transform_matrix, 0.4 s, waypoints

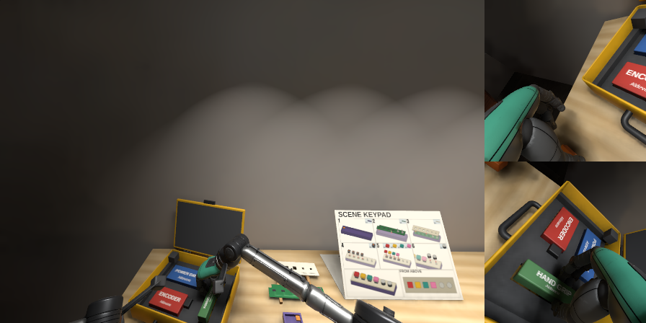R 526 -32 851, 0 -10 -99, 50 86 -9, 24, tips 16 26 124, 24 64 125, 7 64 125, -10 42 56, -22 42 51. L 442 208 891, 1 2 -100, -78 -62 -2, 50, tips 15 -2 125, 15 -91 126, 6 -43 74, -10 -40 66, -22 -40 60. Base. Camera 117 -24 1423, 93 -25 -28, -25 -97 1
right matrix: -0.866 0.500 -0.004 0.526 0.497 0.861 -0.104 -0.032 -0.049 -0.092 -0.995 0.851; gripper: 0.024; thumb: 0.016 0.026 0.124; index: 0.024 0.064 0.125; middle: 0.007 0.064 0.125; ring: -0.010 0.042 0.056; little: -0.022 0.042 0.051
left matrix: 0.625 -0.781 0.011 0.442 -0.781 -0.625 0.017 0.208 -0.007 -0.019 -1.000 0.891; gripper: 0.050; thumb: 0.015 -0.002 0.125; index: 0.015 -0.091 0.126; middle: 0.006 -0.043 0.074; ring: -0.010 -0.040 0.066; little: -0.022 -0.040 0.060
base: 0.000 0.000 0.000

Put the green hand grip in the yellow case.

right matrix: -0.866 0.501 -0.004 0.527 0.499 0.862 -0.091 -0.031 -0.042 -0.081 -0.996 0.845; gripper: 0.010; thumb: 0.016 0.037 0.121; index: 0.023 0.058 0.123; middle: 0.006 0.058 0.123; ring: -0.010 0.042 0.057; little: -0.021 0.041 0.052
left thumb: 0.015 -0.003 0.125; ring: -0.010 -0.041 0.065
base: 0.000 0.000 -0.001
